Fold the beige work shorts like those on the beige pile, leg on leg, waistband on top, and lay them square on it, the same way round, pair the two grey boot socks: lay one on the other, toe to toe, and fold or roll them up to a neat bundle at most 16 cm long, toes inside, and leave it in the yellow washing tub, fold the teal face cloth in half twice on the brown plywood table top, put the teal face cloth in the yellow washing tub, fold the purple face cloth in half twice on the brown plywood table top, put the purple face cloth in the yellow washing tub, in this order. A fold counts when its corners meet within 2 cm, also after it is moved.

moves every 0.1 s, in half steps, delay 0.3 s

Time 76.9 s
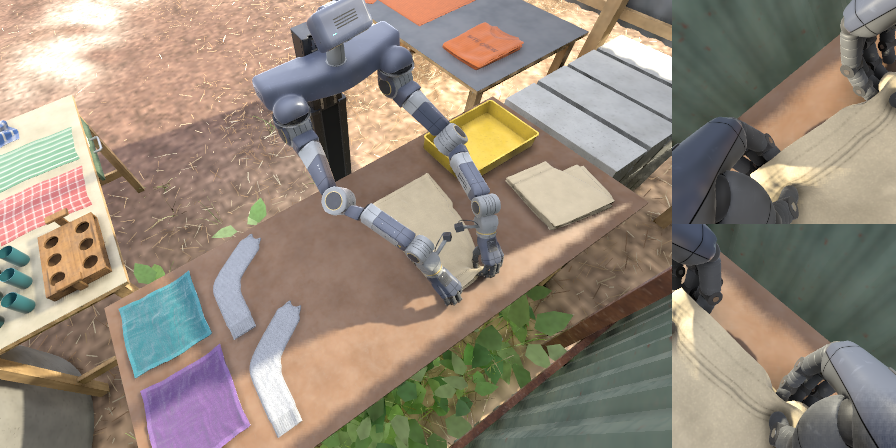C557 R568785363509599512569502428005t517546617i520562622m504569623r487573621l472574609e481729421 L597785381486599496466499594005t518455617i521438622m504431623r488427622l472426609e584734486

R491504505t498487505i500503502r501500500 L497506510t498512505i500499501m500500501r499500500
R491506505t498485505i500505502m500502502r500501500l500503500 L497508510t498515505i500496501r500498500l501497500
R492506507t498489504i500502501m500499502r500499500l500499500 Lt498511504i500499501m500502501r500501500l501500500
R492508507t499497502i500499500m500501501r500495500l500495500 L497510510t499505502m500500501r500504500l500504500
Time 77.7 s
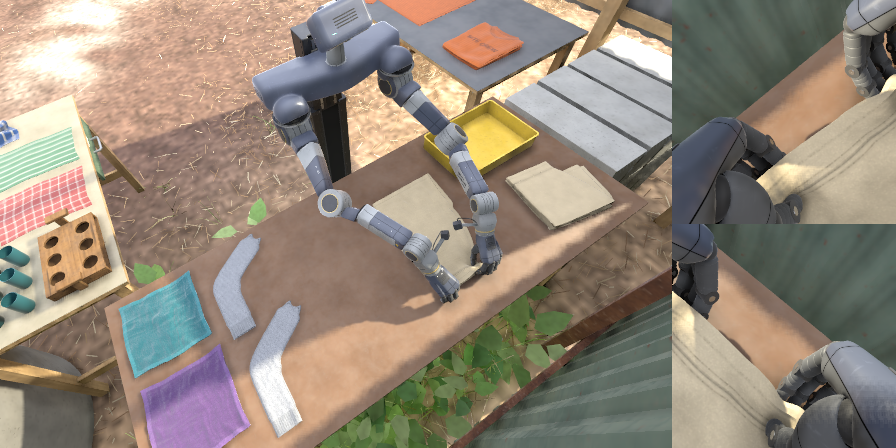C557 R567785364510599512569502428011t516538622i521563625m504564625r488562622l472564609e478731420 L596785383486599495466500594012t517462622i521436625m504434625r487437622l472435610e585736488

R492506504t503524487i499484494m500494498r500498500l500499500 L498510509t503476487i500517494m501509497
Rt503523487i499483494m500495499r500497500l500498500 L498510509t503476487r500501500l500501500
Rt504524487i500481493m500494499r500496500l500498500 Li499519493m501509497r500502500
R495508503t503523486i499480492m500494498l500498500 Lt502476487m500510497r500502500l500502500
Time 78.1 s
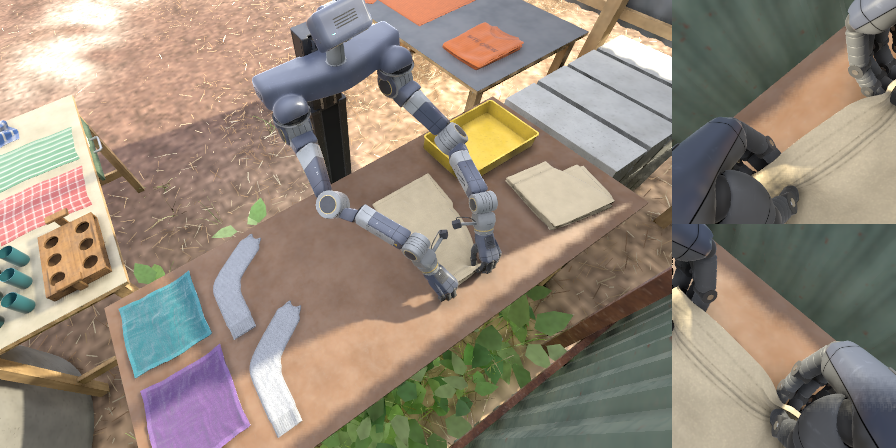C557 R566785365510599512569502428000t516546620i520559624m504558622r488561622l472561609e476732420 L596785384486599495466500594002t517455620i521439624m504437624r487439622l473438610e586737489

Rt503524486i499479492m500493498r500496500l500497500 Lt502476486i498520492r500502500
Lt502475486i498521492m500510496r500502500l500502500
Rt504524486i499478491r500497500 Lm501510496
Rt502524486i496478491m501493498r500497500l500498500
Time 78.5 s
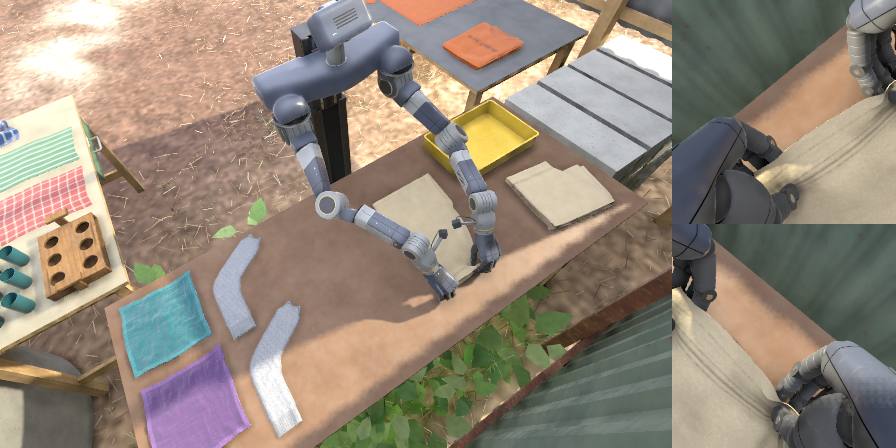C557 R566785365510599512569502428000t516549619i520560625m504557623r488558622l472559609e476733420 L596785384486599495466500594001t518454620i522438625m504438624r487441622l472439610e586737490

Rm501494497 Lm501510496r500501500
Rt502525485m501493497 Lt502475485l500501500
Ri494478491r500498500l500499500 Lm500511496
hold
R496508502t501526484i493478490l500499500 Li499522491
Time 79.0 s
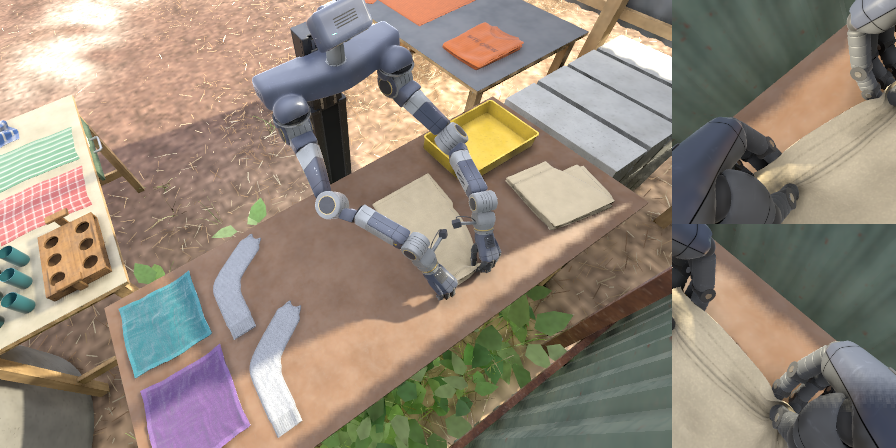C557 R566785365510599512569502428000t519549620i526559626m505555624r488554622l472555609e476733420 L596785384486599495466500594001t518454620i521438625m504438624r487443622l472441610e586737490

Rm500492497r500499500 Lr500501500
Ri493477489r500499500 Lt503474485
Rt505524485
Ri500475489
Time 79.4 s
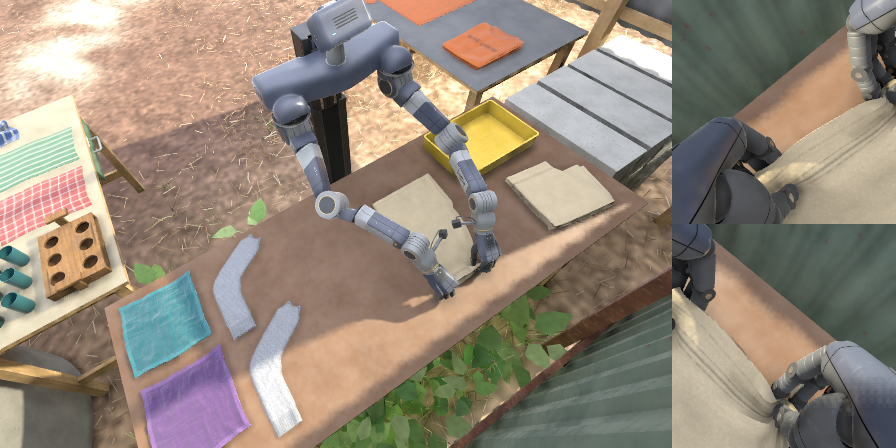C557 R566785365510599512569502428000t516551619i522560626m504555624r487553622l472554609e476733420 L595785384486599495466500594001t517454620i520438625m503438625r487443622l472442610e586737490

Rm500492496l501499500
Ri497475489
hold
hold
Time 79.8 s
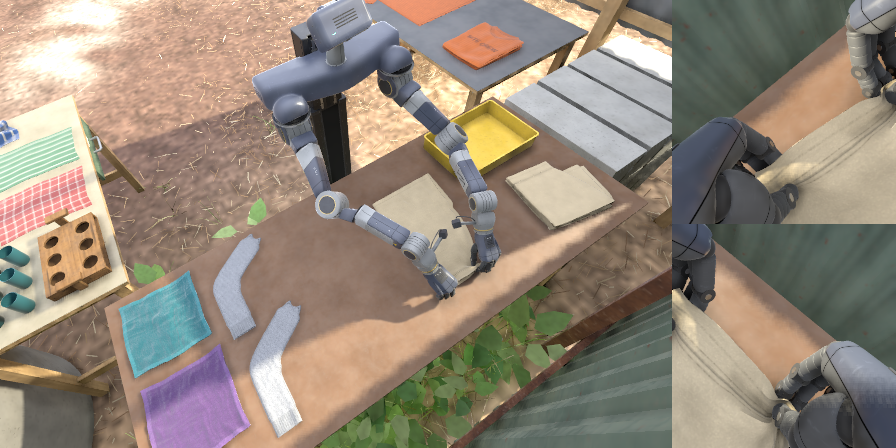C557 R566785365510599512569502428000t516551619i521560626m504555624r487552622l472554609e476732420 L595785384486599495466500594001t517454620i520438625m503438625r487443622l472442610e586737490

R494506501 L499510504
R495502503 L498504506
R495496503499500502500 L499498507
R493482505497500500500 L498484509500500497500i500523491r500501499
R491466508496500499500 L495468509497500498500l500501500
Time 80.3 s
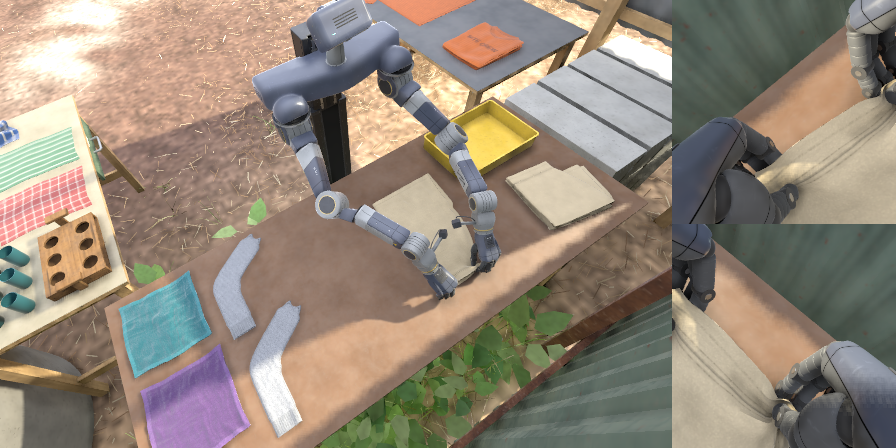C557 R566785365510599512569502428000t517551619i523560626m504555624r487552622l473553609e476733420 L595785384486599495466500594001t517454620i520438625m503438625r487443622l472442610e586737490

R490456512495500496500t502519490i497478491m501494497 L493456512495500496500t502476487i498521492r500501500
R489452517495500496500t501512495i497483494m501496498 L492450514495500496500t499483492i495517494m501506498r500501500
R488452518495500496500t500506498i498485495m500498499r500499500 L489452517494500498500t498491496i496513496m501504499l500501500
R488454518493500497500 L489454520493500497500t499493497i498513496m501503499r500501500
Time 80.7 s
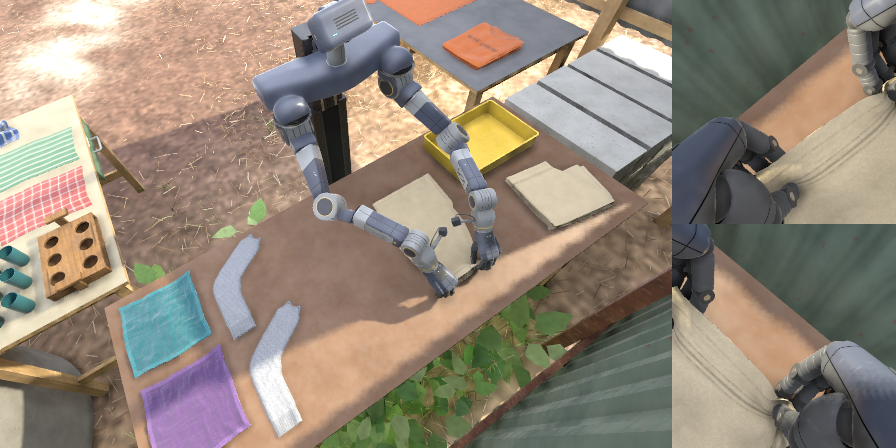C557 R565780366510599510569500428000t517551619i523560626m504555624r487552622l473553609e471733418 L595781385487599494466501594000t519453620i526439625m503441624r487444621l472442610e588737492

R485456522491500495500 L487456523494500495500t499492497m500504499
R483458527494500495500e468502492 L484458526492500494500e517502524
R481460531494500495500 L481460531491500495500
R481460531491500495500 L479462532493500497500i499513496m501504498r500501500l500501500
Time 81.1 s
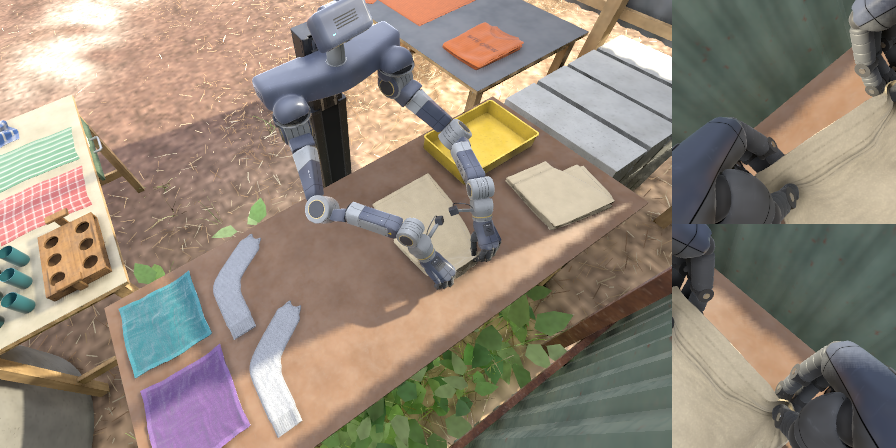C557 R563770370513599505569494428000t516551620i522560627m503555625r487552622l473553609e465734416 L593770389490599489466507594000t517454621i522438626m504441625r487445622l472443610e591738497

R479464532491500495500 L479464532493500497500
R479466532494500495500 L479466532494500495500
R478468534494500495500 L480468535492500494500t500490496
R477470535493500497500 L478470537491500495500
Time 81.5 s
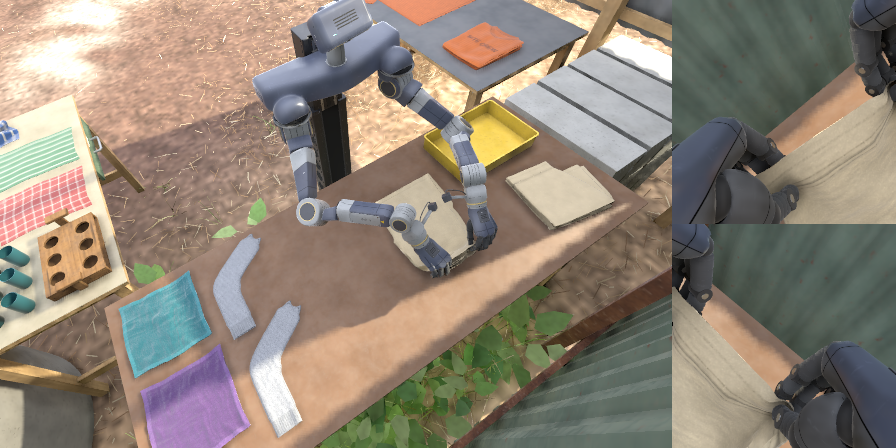C557 R560763375517599499568488428000t516551620i522560627m503555625r487551622l473553609e459735415 L590763394494598483467514593000t517454621i521439626m504441625r487446622l472444610e594739502

R478474534493500497500 L478474534493500497500
R482478529494500495500 L482480529495500496500
R487486523e487500500 L485486522497500498500
R492492514498500499500 L492492514498502499500
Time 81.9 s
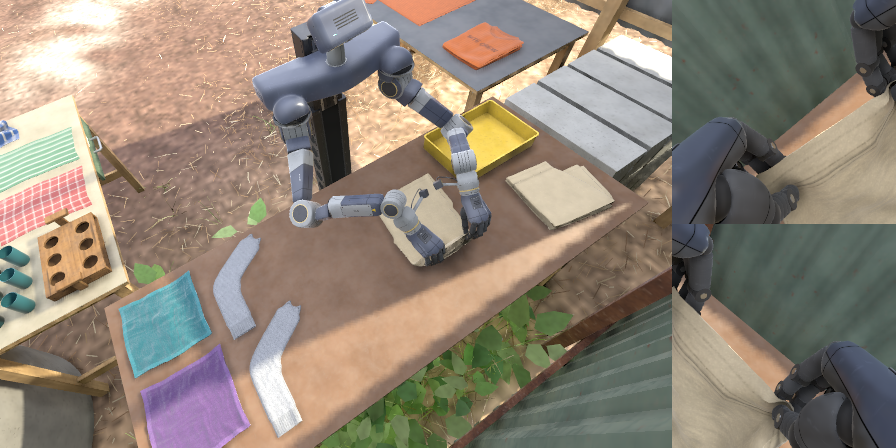C557 R555755383521598493568481429000t516551620i522560627m503555625r487551622l473553609e452738416 L585755402498597476467522592000t517454622i521439626m504441625r487446622l472444610e595743509

R495496506 L495496506
hold
hold
hold
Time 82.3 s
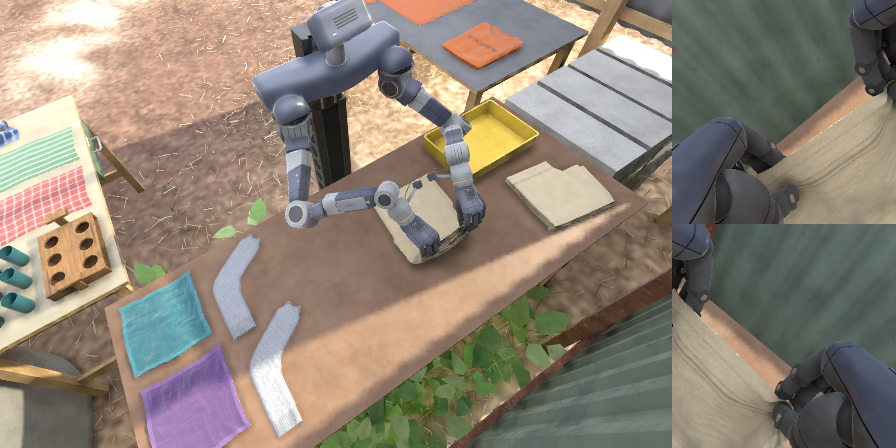C557 R553752386523597490567477429000t516550620i522560627m503555625r487551622l473553609e450739416 L583753405500597474468524592000t517454622i521439626m504441625r487446622l472444610e595744511

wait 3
B496500500
B486500500
L498496506 B473499500
B460499500
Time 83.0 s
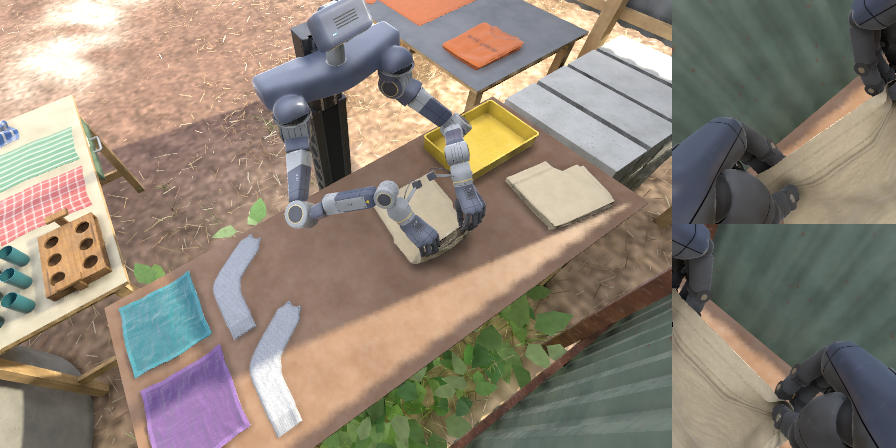C557 R552752387523597491567477429000t516550620i522560627m503555625r487551622l473553609e450739416 L583753405499597474468524592000t517454622i521439626m504441625r487446622l472444610e595744511

B450499500
B442500499
B439499499
B438499500
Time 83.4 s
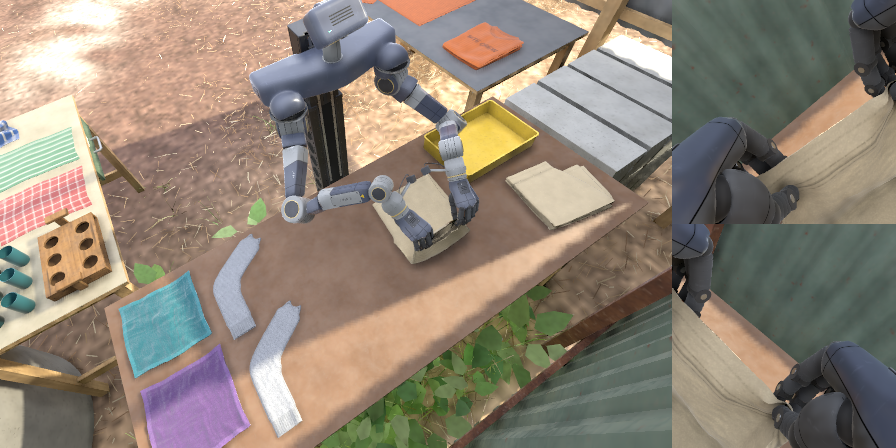C557 R546752398523597491567478430000t516550620i522560627m503555625r487551622l473553609e441739430 L576753417499597475468524592000t517454622i521439626m504441625r487446622l472444610e586744525

R500500500 B441499500
B447500500
B455500500
B465499500
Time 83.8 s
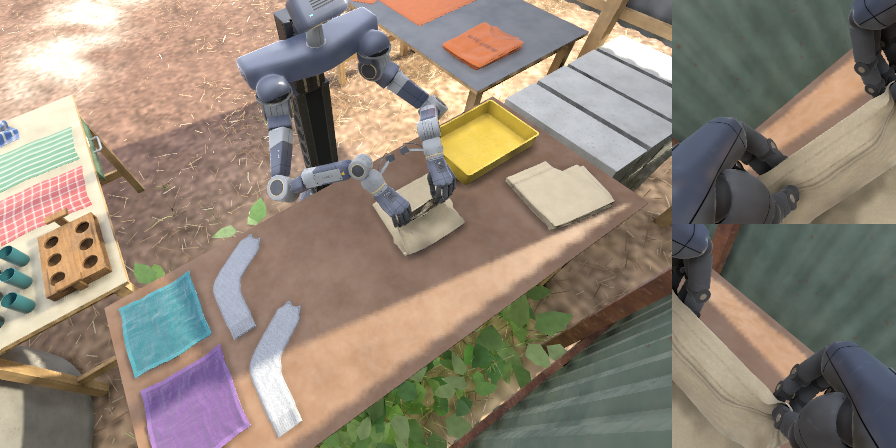C557 R531752421523597490567477429000t516550620i522560627m503555625r487551622l473553609e427739453 L562753440499597474468524592000t517454622i521439626m504441625r487446622l472444610e572744548

B478499499
L500500497
hold
hold
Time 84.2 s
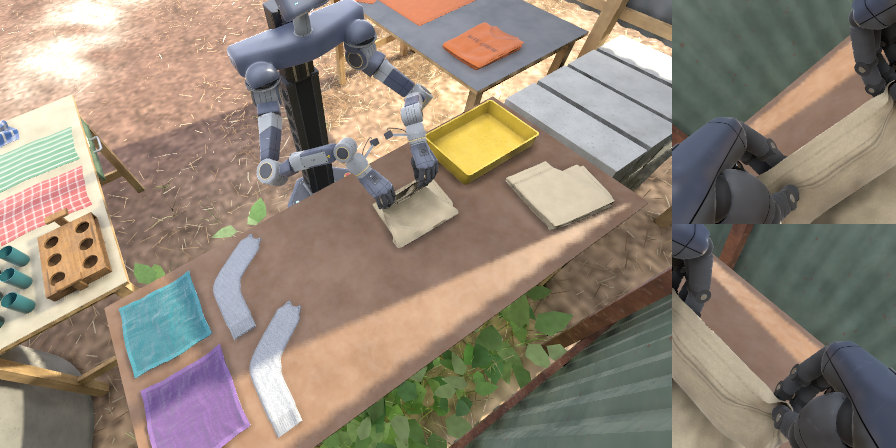C557 R522752436523597490567477429000t516550620i522560627m503555625r487551622l473553609e420739465 L553752455499597474468524592000t517454622i521439626m504441625r487446622l472444610e565744559

hold
hold
hold
hold
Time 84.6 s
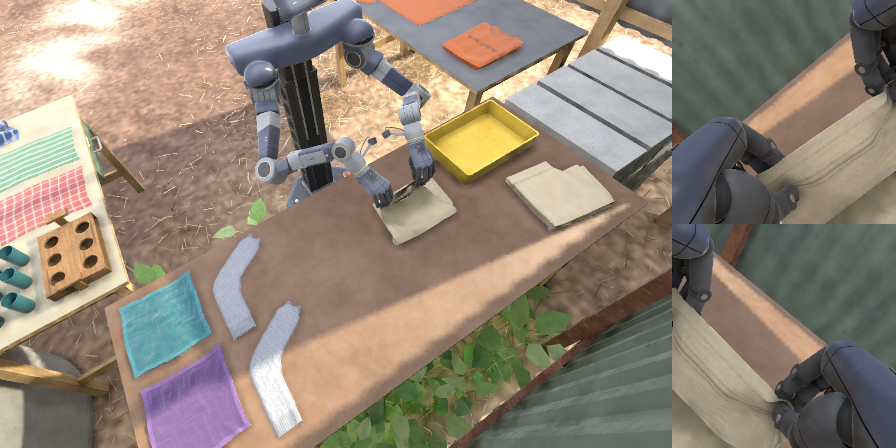C557 R522753436522597491567478429000t516550620i522560627m503555625r487551622l473553609e419739466 L552753455499597475468524592000t517454622i521439626m504441625r487446622l472444610e564744561

hold
hold
hold
hold
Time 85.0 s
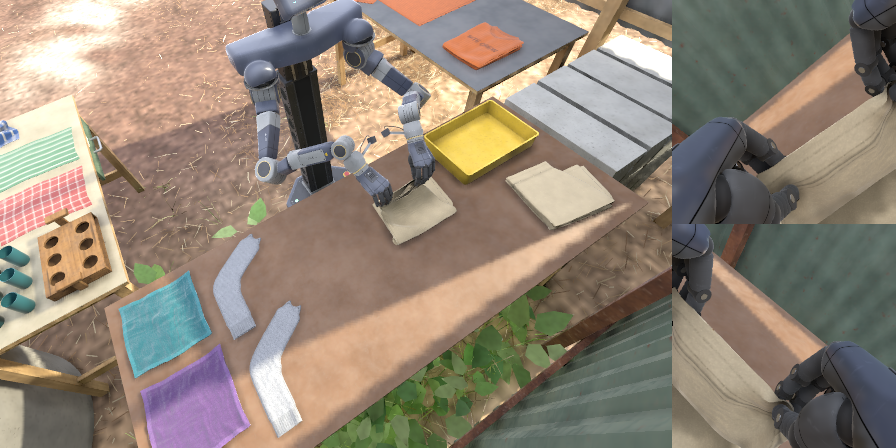C557 R521752437523597490567477429000t516550620i522560627m503555625r487551622l473553609e419739467 L551753456499597474468524592000t517454622i521439626m504441625r487446622l472444610e564744561

hold
hold
hold
R496502505498500499500 L496502505498500499500
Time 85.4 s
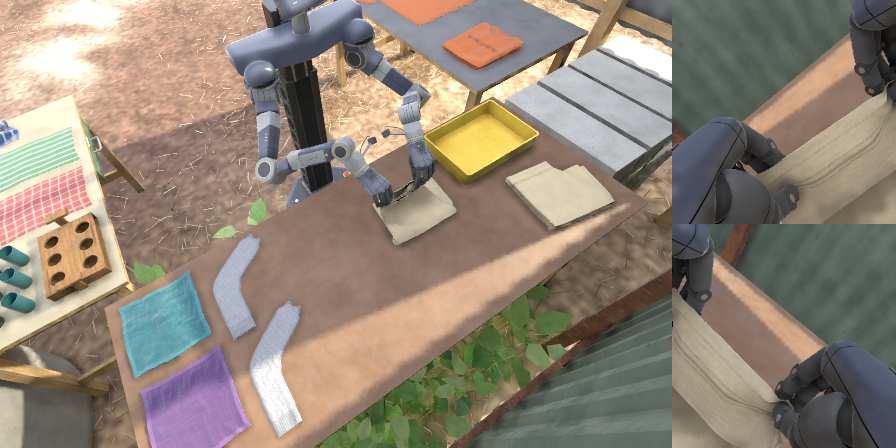C557 R521752437523597490567477429000t516550620i522560627m503555625r487551622l473553609e419739467 L551753456499597474469524592000t517454622i521439626m504441625r487446622l472444610e564744561

R494506511497500498500 L494506508497500498500
R490514515492500497500 L490512515492500497500
R487522520489500494500 L488518521489500494500
R484526526488498493500 L483526525488500493500
R483528528488498493500 L483528525488500493500
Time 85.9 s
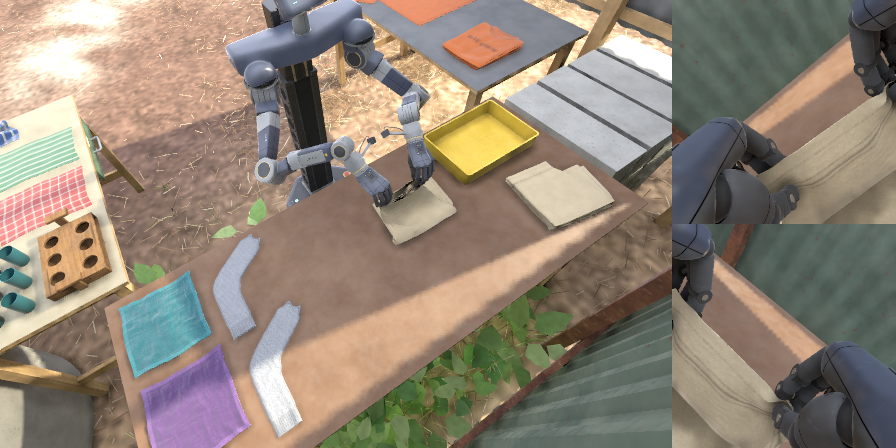C557 R520753438524596489567475430000t516550620i522560627m503555625r487551622l473553609e417741468 L551754456501596473469526591000t517454622i521439626m504441625r487446622l472444610e563747563

R483530528491500493500 L482530526488500493500
R483532528491500493500 L483530528489500494500
R484534526489500494500e474536536 L484532526489500494500
R484534526489500494500e476534537 L484534526491500493500e464536543
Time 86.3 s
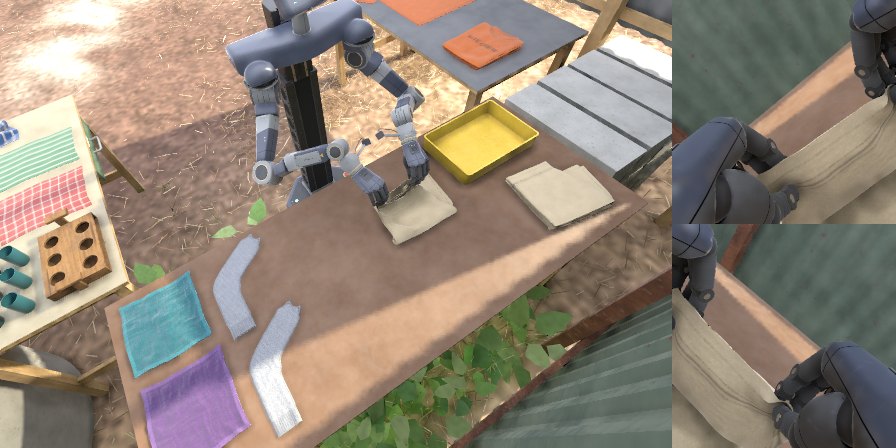C557 R518759442528594481566467433000t516550620i522560627m503555625r487551622l473553609e412748472 L548759461505594465470535589000t517454622i521439626m504441625r487446622l472444610e559754570

R484534526491500495500t501507497 L484536526492500494500e458536543
R484534526491500495500 L484536526491500495500e450538544
R484534523489500494500 L484536526489500494500e441538548
R485534522489500494500 L484534523488500493500e434534547
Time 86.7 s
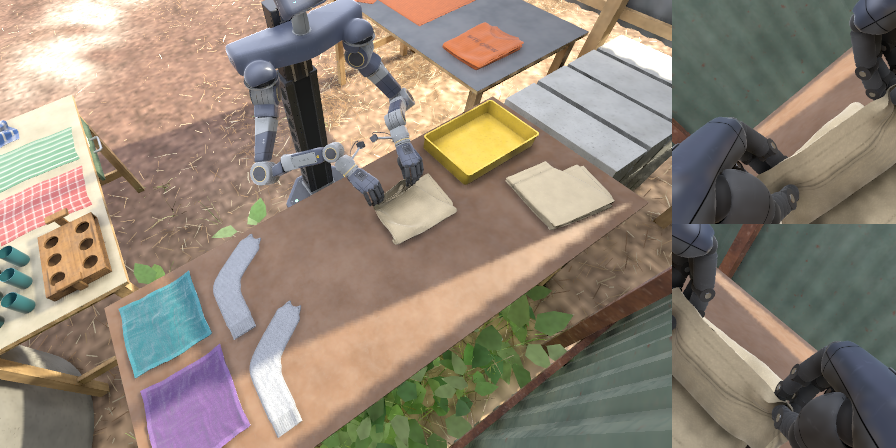C557 R514767448533591474564458436000t516550620i522560627m503555625r487551622l473553609e405759483 L545767466510590457472544585000t517454621i521439626m504441625r487446622l472444610e548766582

R487532520489500494500 L485532522489500494500e432528543
R488530518491500493500 L488530518492500494500e437522537
R490522515494500495500 L492522514494500495500e457514525
R495514509497500498500 L495514509
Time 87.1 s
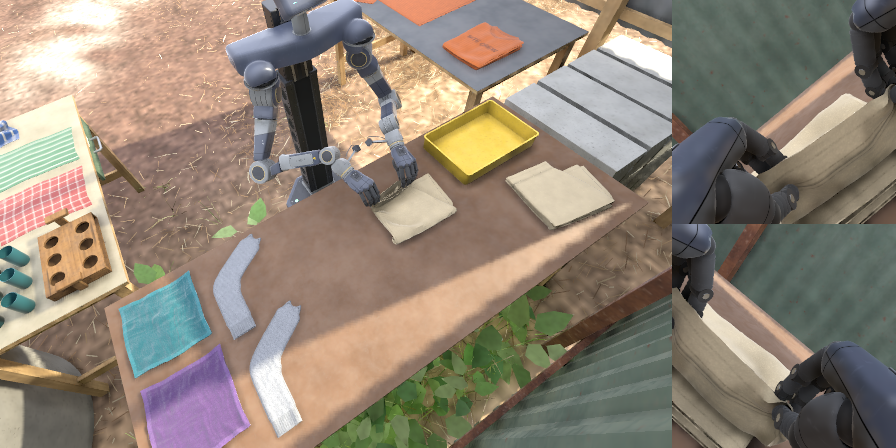C557 R512774453537587467562450439000t516550621i522560627m503555625r487551622l473553609e400767495 L542774471514585450474552581000t517454621i522439626m504441625r487446622l472444610e534773593

R499506504 L498506506
L498502503500500500500
hold
hold
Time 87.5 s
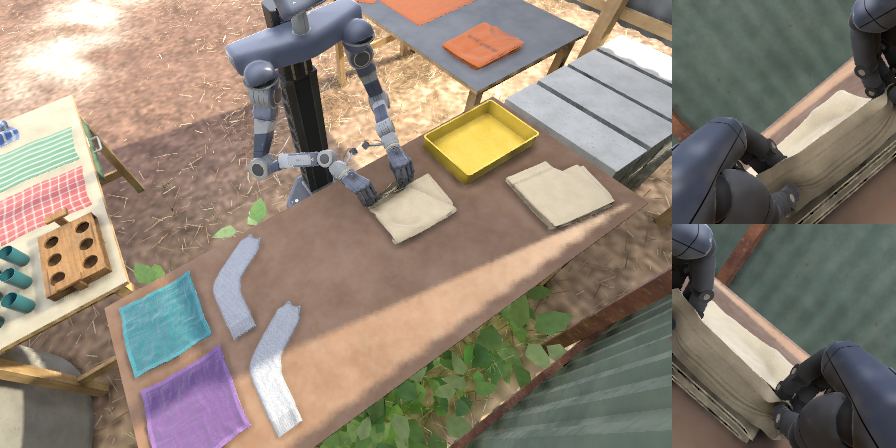C557 R510778455540584463560446442000t516550621i522560627m503555625r487551622l473553609e399770502 L540778473516583446476556579000t517454621i521439626m504441625r487446622l472444610e528775596

hold
hold
R496500502
R494502508 L497502508
R490504513 L492504514
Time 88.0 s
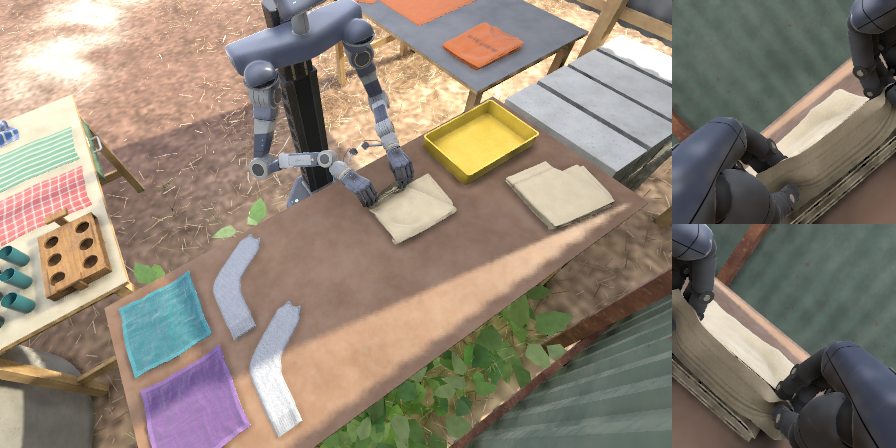C557 R510779455540584463560446441000t516550621i522560627m503555625r487551622l473553609e399770502 L540779473516583446476556579000t517454621i521439626m504441625r487446622l472444610e528775596

R492502514 L493504515497500500500
R493500512497500500500 L493502512
R494502508499500502500 L495500509502500501500
R495502506502500501500 L497500508
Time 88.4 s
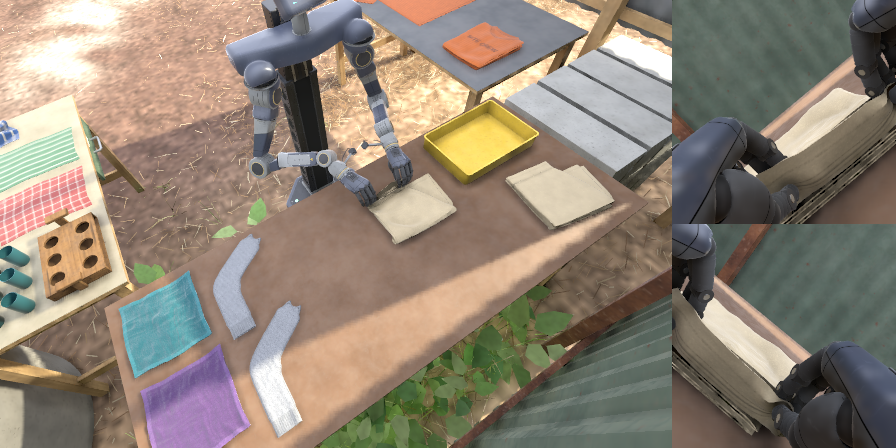C557 R509779457540584463560446442000t516550621i522560627m503556625r487551622l473553609e397771505 L539779475516582446476557579000t517454621i521439626m504441625r487446622l472444610e526775599

R496500505504500501500t500502499i498488496m501498499r500502500l499502500 L496500505503500502500t499495498i499510496m500504498r500498500l500498500
R498498503503500502500t499492502i499495498m501501500r500506500l499506500 L496498505503500502500t498506501i499504498m500500499r500494500l500494500
R498498503503500502500t499482504i499502499m500506501r500511500l500508500 L498498503503500502500t498513503i500499499m500497500r500491500
R498498503503500502500t499485503i500500499m500504500r500507500 L499498504504500501500t498513502l500493500
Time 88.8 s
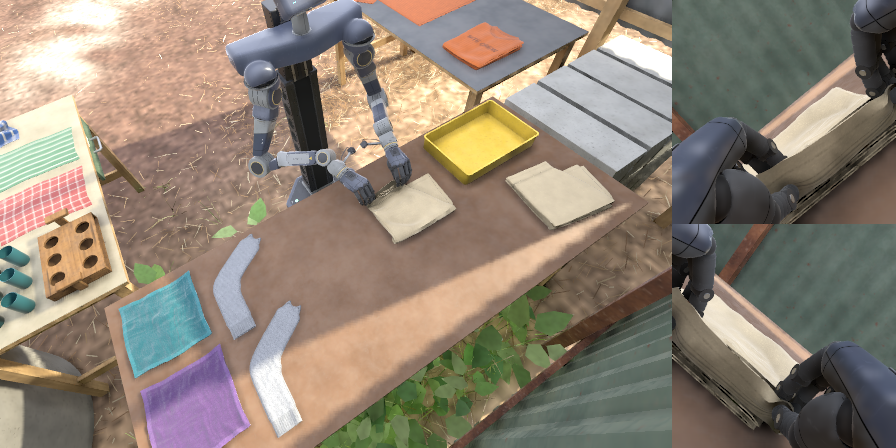C557 R508780458539584463561446442000t516550621i522560627m503556625r487551622l473553609e397771506 L538780476515583446475556579000t517454622i521439626m504441625r487446622l472444610e526775600

R498498503503500502500t500485502i500507500m500508500r500508500l500507500 L499498504504500501500t499514502i500493501m500494501r500493500l500493500
R498498503503500502500t500495501i500503500m500503500r500503500 L498498503503500502500t500506500i500496500m500497500r500497500
R498498503506500502500t500494500i500507500m500506500r500506500l500508500 L496498505503500502500t500505500i500495500m500495500r500495500l501494500
R498498506508500503500t500498500i500503500m500503500r500503500l500504500 L495498506505500504500t500501500m500497500r500497500l501497500
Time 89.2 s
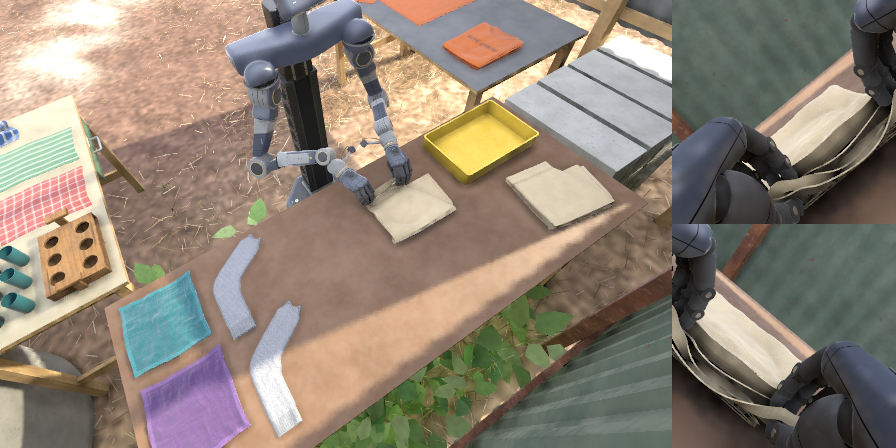C557 R508780458538586465562449440012t515534624i521560625m504561625r487561622l473561609e397771504 L538780477514585449475553581015t515468624i521438625m504438625r487437622l472437610e527775599

R495500509509500505500t500496500i500504500m500504500r500504500l500505500 L495500509509500505500t500502500i500497500m500497500r500497500l500497500
R493500512511500506500t500497500i500503500m500503500r500503500 L493500512512500507500t500502500i500497500m500497500r500497500l500497500
R489500517512500507500t500497500i500503500m500503500l500503500 L490500515514500508500t500502500i500498500m500498500
R487500520513500510500t500497500i500503500m500503500r500503500l500502500 L488500521514500508500t500503500i500498500m500498500r500498500l500498500
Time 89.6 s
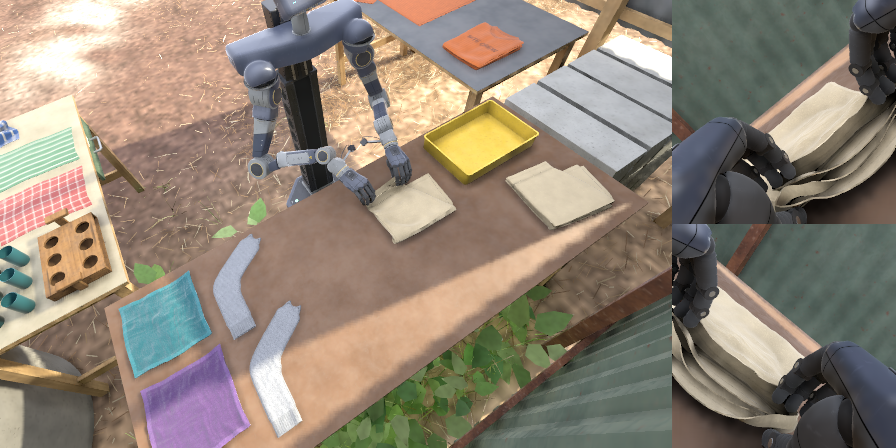C557 R507780460535589470563454437025t515527625i521567625m504567625r487567622l472569609e397770502 L537780478511588453473548583027t515474625i521432625m504432625r487432622l473430610e529775598

R485500522513500510500l500502500 L486500524512500507500
R486500524512500507500t500497500i500502500m500502500r500502500l500502500 L486500524512500507500t500502500i500498500m500498500r500498500l500498500
R486500524512500507500 L484500523514500508500
R487500523514500508500t500498500i500502500m500502500r500502499l500502500 L485500522514500508500t500502500i500498500m500498500r500498500l500498500
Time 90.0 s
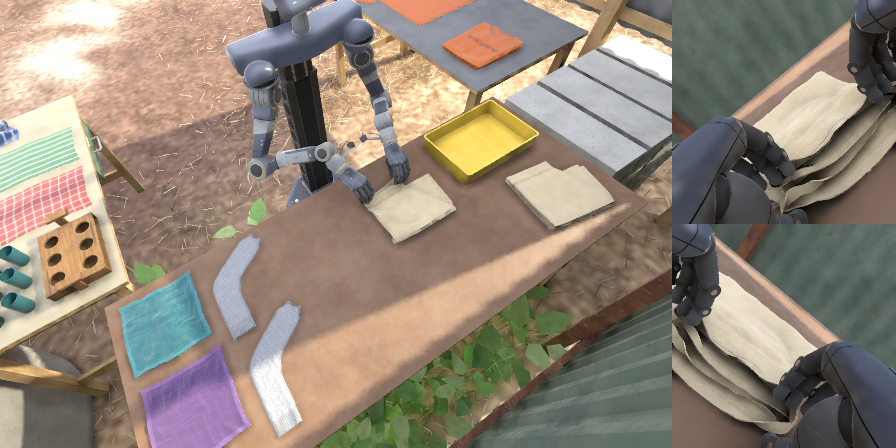C557 R505780463530593478565463434031t515524625i521570625m504570625r487571622l472572609e398769499 L535780482507592461471539587031t515476624i521430625m504430625r487429622l473428610e530774597

R487500520512500507500 L488500521512500507500
R487500520511500506500t500498500i500502500m500502500r500502500l500502500e499492489 L488500521511500506500t501502500i500498500m500498500r500498500l500498500
R488498518508500506500e497494490 L487498520508500503500
R488496518506500505500t501498500i500502500m500502500r500502500l500502500e501498496 L488498518506500505500t500502500i500498500m500498500r500498500l500498500
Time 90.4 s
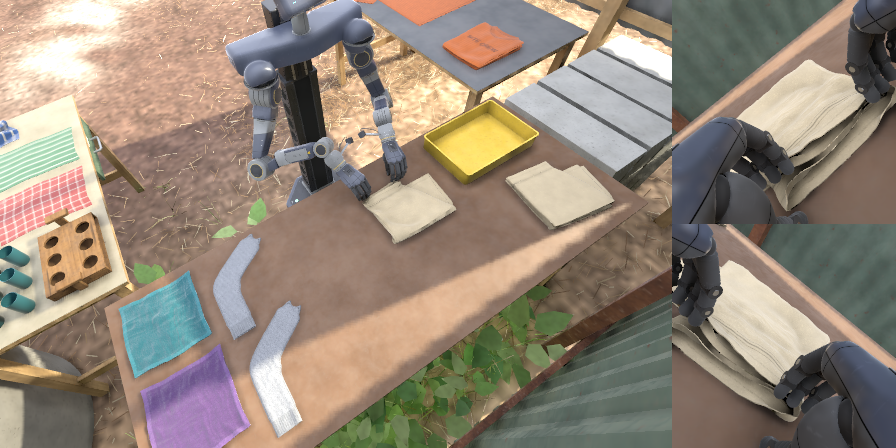C557 R502781469524596488567474431036t515521625i521573625m504573625r487573621l472575609e398768498 L532781487500596471468527591036t514479624i521427625m504428625r487427622l472425610e532774596

R488498518508500503500 L491498518506500505500
R489498517508500503500t500498500i500502500m500502500r500502500l501502500 L491496518506500502500t500502500i500498500m500498500r500498500l500498500
R489496517505500504500 L488496518506500502500
R489496517505500504500t500498500i500502500m500502500r500502500l500502500 L488498518506500505500t500502500i500498500m500498500r500498500l500498500
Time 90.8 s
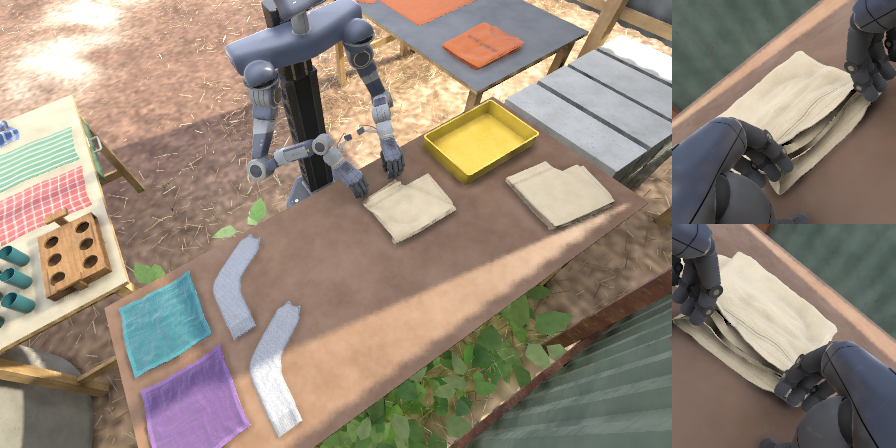C557 R499780472521598493568480429040t515520625i521574626m504574625r487575622l472577609e398767497 L529780491497597476467522592039t515480624i521426625m504426625r487425622l472423610e531774596

R489496517506500505500 L489496517506500505500t500502500
R492496517505500504500 L490496515506500502500
R494498511503500502500 L494498511504500501500
hold
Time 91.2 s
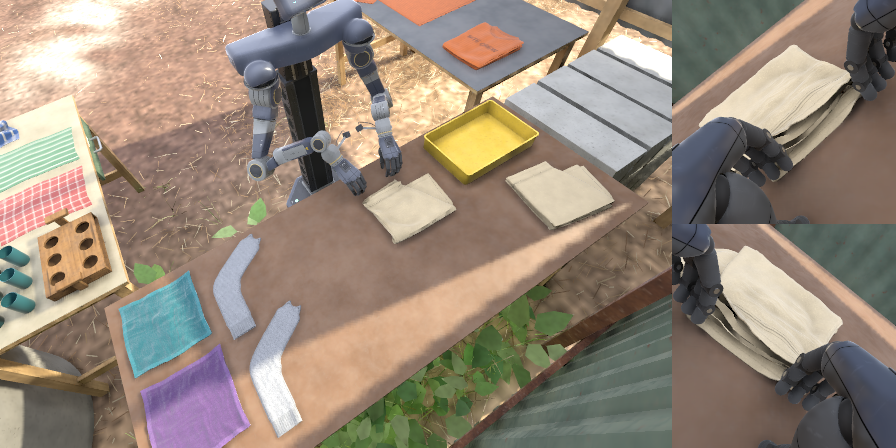C557 R497780477518598498568486428044t515518625i521577626m504577625r487577621l472579609e398768497 L527780495494598481467516593044t515482624i521423625m504423625r487423622l472421610e531774596

R499498502
hold
hold
hold
R501494498i500499500m500499500r500499500 L500494500
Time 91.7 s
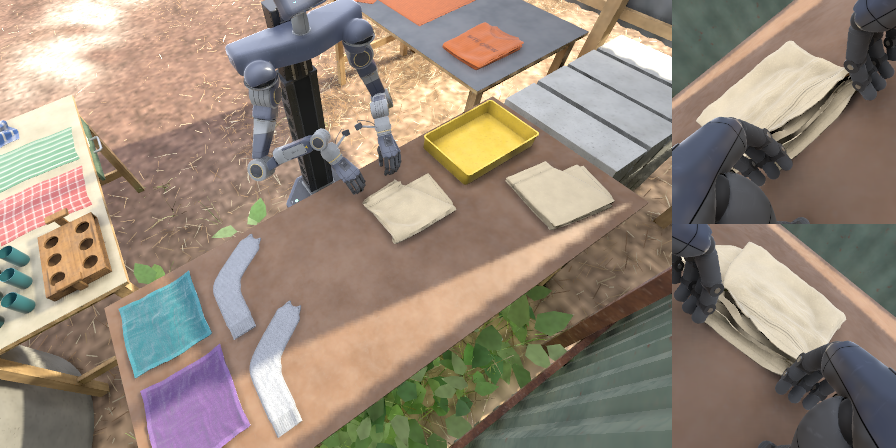C557 R496780478517599500569488428045t515517625i521577626m504577625r487577621l472579609e398768497 L526780496494598483467514593045t515483624i521423625m504423625r487423622l472421610e531774596

R502486497 L504486498
R505474491 L508474493502500501500
R510464485502502501500 L514462488503498500500
R516458477502502504500 L521458481503498500500
R521460471502502504500 L528460474504498501500
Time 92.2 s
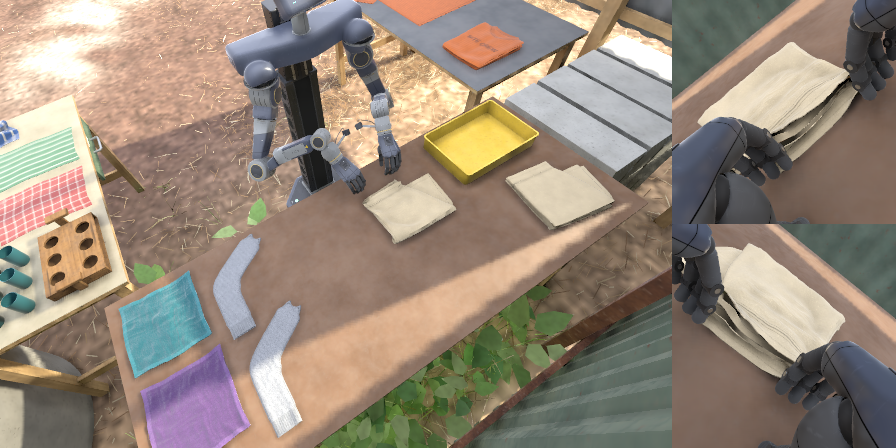C557 R496778477517599500569488428044t515517625i521576626m504576625r487577621l472579609e400766494 L527778496494598483467514593045t515483624i521423625m504423625r487423622l472421610e534773593

R529466464500502503500e534462448 L535468469504498501500
R531474458500502503500e532462454 L541474464503498500500
R536478452502502501500e534464461 L548478459503498500500
R539482447502502501500i500501500m500501500r500501500e536466465 L552482454503498500500
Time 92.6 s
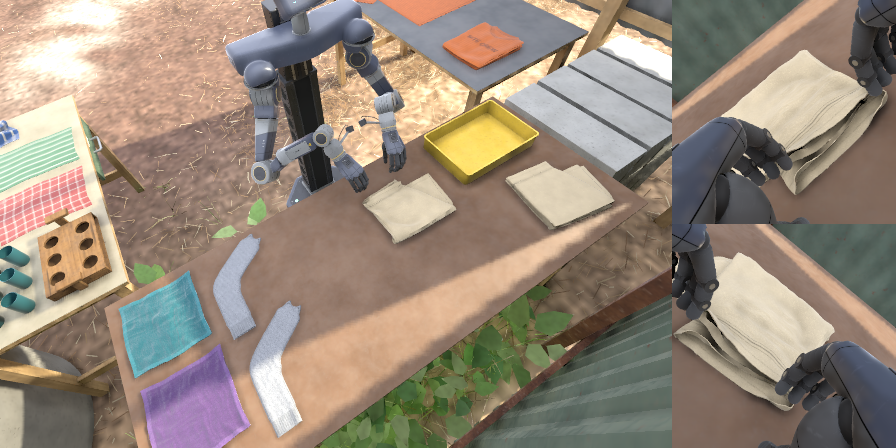C557 R500770472515599501568490427044t515517625i521576626m504576625r487577621l472579609e406762486 L531770492494599486465511593045t515483624i521423625m504423625r487423622l472421610e544768585

R542486444500502503500e539464467 L554484451503498500500
R543488440500502503500e538464471 L555488450503498500500
R543490440500502503500e540466476 L555490450503498500500
R542492441e539466480 L555492450503498500500
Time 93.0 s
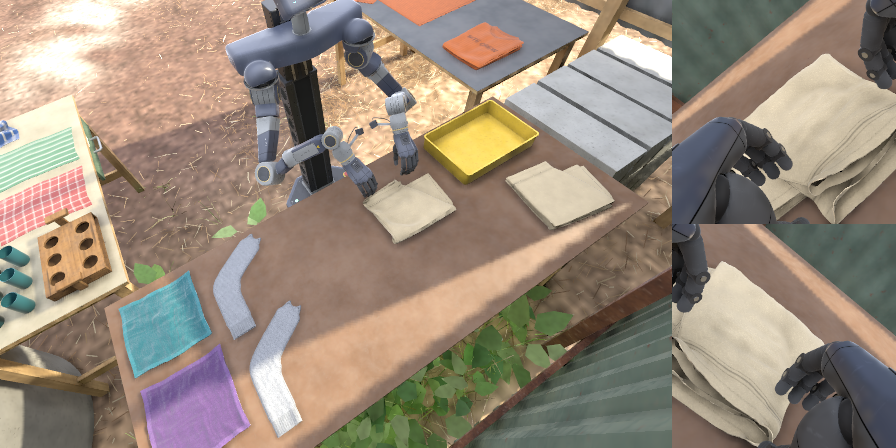C557 R509765460512599502567493426045t515517625i521577626m504577625r487577621l472579609e416751475 L543765481494599489464508593045t515483624i521423625m504423625r487423622l472421610e556758574

R540496443500502500500e539468483 L553494450503496500500
R539498444499504502500 L550498450
R539502444 L547502450501498498500
R539504444502502501500 L547504450
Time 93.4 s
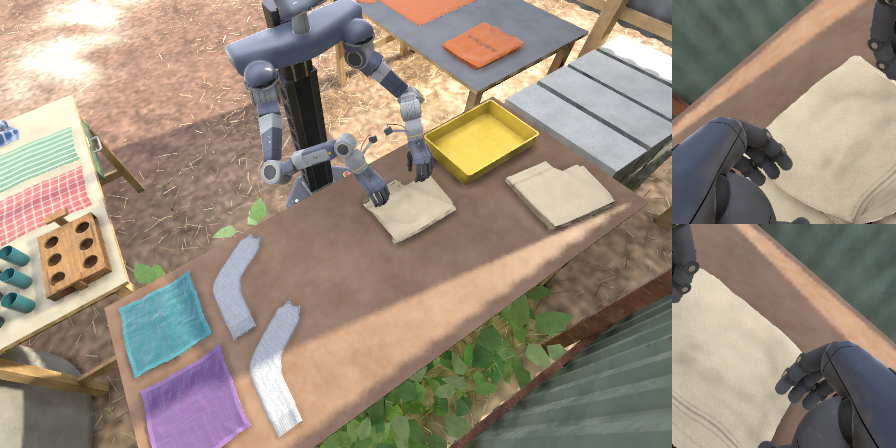C557 R517763448510599503566495425045t515517625i521577626m504577625r487577621l472579609e422745471 L554763471493599492463505593045t515483624i521423625m504423625r487423622l472421610e560752568

R536506445502502501500 L545506449501498498500
R536508445t500499500l500501500 L544508448503498500500
R535512446499502502500 L543510450e501462457
R533514449 L540512453
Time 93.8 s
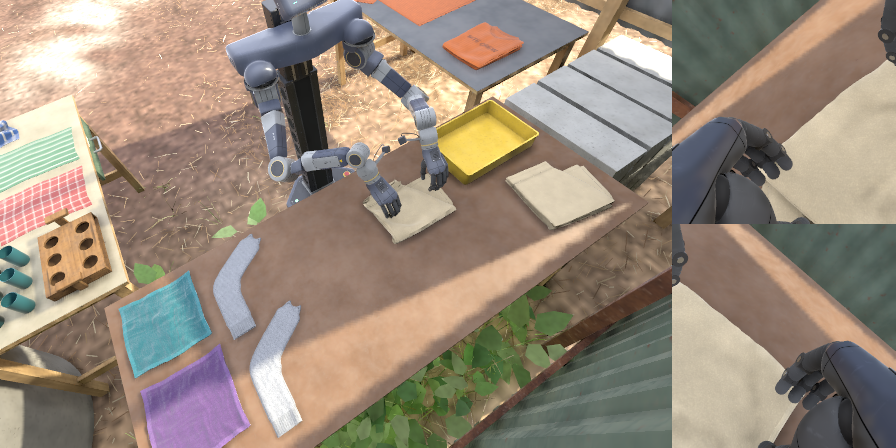C557 R528764434508600504565498424045t515517625i521577626m504577625r487577621l472579609e434737468 L566764458494600494461503592045t515483624i521423625m504423625r487423622l472421610e562744557

R528512458 L534512461501498498500
R521510468500500500500 L525510469
R513508477 L516506480
R507504488 L509504489
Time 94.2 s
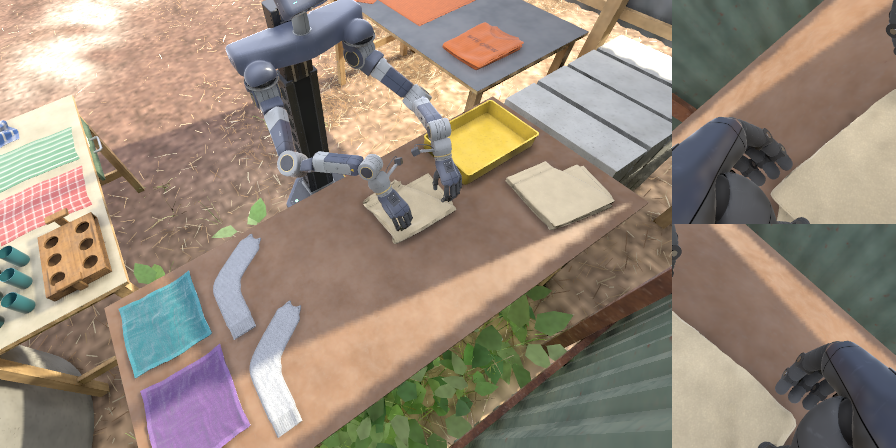C557 R535767423507600504564499423046t515516625i521577626m504577625r487577621l472580609e442733469 L575766448493600495461502592045t515483624i521423625m504423625r487423622l472421610e562738550

R501500496 L504500495
L500498500
R499498502
hold
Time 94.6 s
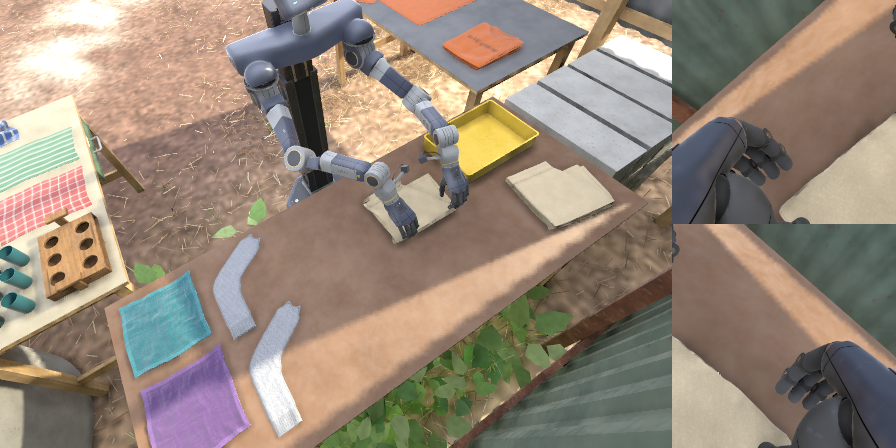C557 R539769418506600504564499423046t515516625i521577626m504577625r487577621l472580609e448729470 L580769443494600496460501592045t515483624i521423625m504423625r487423622l472421610e561734545

hold
R498504503 L499504502
R497508500 L499508502
R497510500 L497510500
R499510502 L497510500
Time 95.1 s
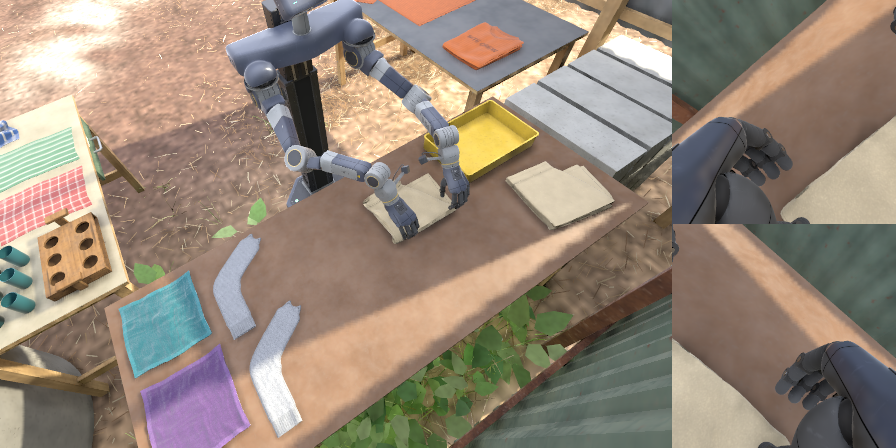C557 R539769417507600504564499423046t515516625i521577626m504577625r487577621l472580609e448729470 L580769443494600496460501592045t515483624i521423625m504423625r487423622l472421610e561735545

R498510503499502502500 L499510502
R498510503 L500508500
R499510502500500500500 L498508499
R497510500 L497510500
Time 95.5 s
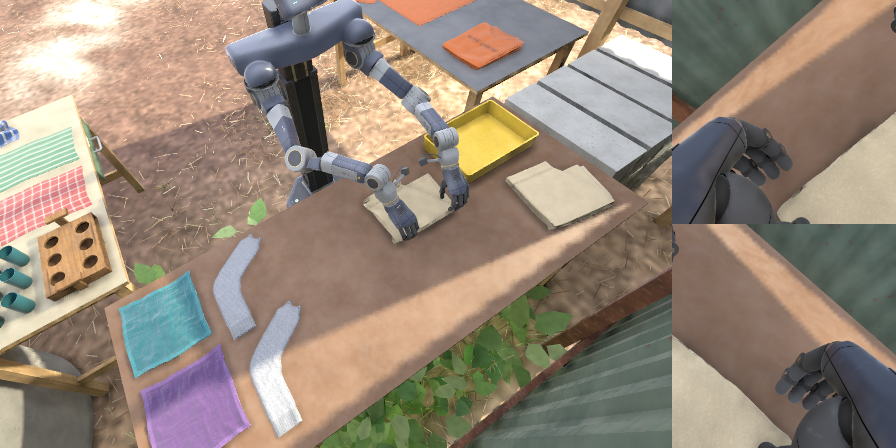C557 R539771417506600504564499423046t515516625i521577626m504577625r487577621l472580609e448730470 L580771443494600496460501592045t515483624i521423625m504423625r487423622l472421610e560736545

R497508500 L499510502
R497508500 L499510502
R499510502 L497510500
R499510502 L497510500
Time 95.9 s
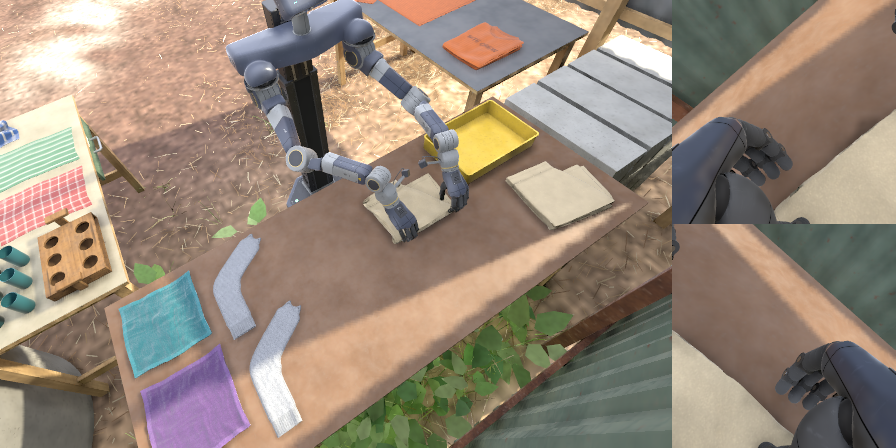C557 R539774417506600504564499423046t515516625i521577626m504577625r487577621l472580609e448730471 L580773442494600496460501592045t515483624i521423625m504423625r487423622l472421610e560736545

R497508500 L500508500
R497508500 L500508500
R499510502 L499508502
R499510502 L499510502
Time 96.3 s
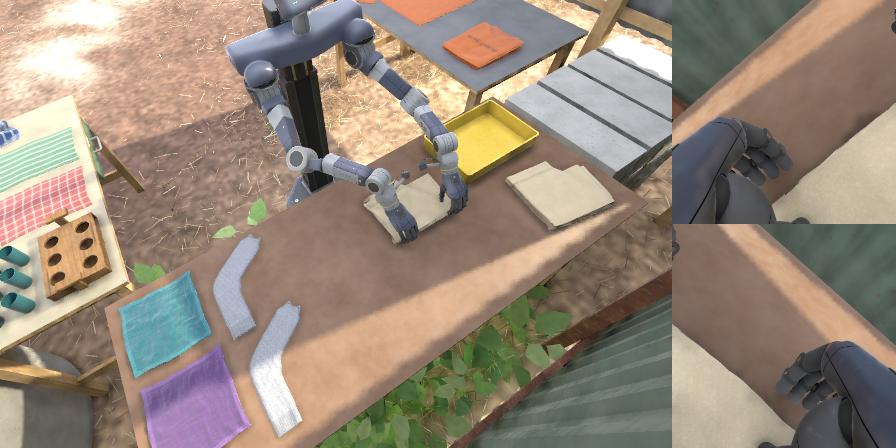C557 R539776417506600504564499423046t515516625i521577626m504577625r487577621l472580609e449731471 L580776442494600496460501592045t515483624i521423625m504423625r487423622l472421610e559737545

R499510502 L500510500
R499510502 L498510499
R498510503 L499508502
R496510502 L499510502
